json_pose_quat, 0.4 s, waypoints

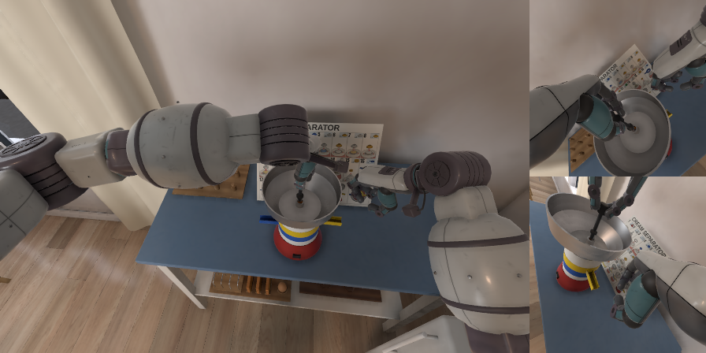R 514 -497 217, 0 0 -100, 87 49 -1, 4, tips 24 41 133, 27 76 135, 9 54 92. L 549 -321 318, 0 4 -100, -91 41 2, 11, tips 22 -40 153, 34 -70 154, 9 -73 154. Base. Camera 147 -222 810, 65 -1 -76, -8 -99 -6
{"right": {"position": [0.514, -0.497, 0.217], "rotation": [0.001, -0.503, -0.864, 0.002], "gripper": 0.004, "thumb": [0.024, 0.041, 0.133], "index": [0.027, 0.076, 0.135], "middle": [0.009, 0.054, 0.092]}, "left": {"position": [0.549, -0.321, 0.318], "rotation": [0.008, -0.541, 0.841, 0.016], "gripper": 0.011, "thumb": [0.022, -0.040, 0.153], "index": [0.034, -0.070, 0.154], "middle": [0.009, -0.073, 0.154]}, "base": [0.000, 0.000, 0.000]}

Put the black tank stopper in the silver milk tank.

{"right": {"gripper": 0.003, "thumb": [0.024, 0.042, 0.133]}, "left": {"position": [0.549, -0.322, 0.310], "rotation": [0.008, -0.541, 0.841, 0.015], "gripper": 0.000, "thumb": [0.023, -0.051, 0.150], "index": [0.033, -0.066, 0.152], "middle": [0.009, -0.068, 0.152]}}
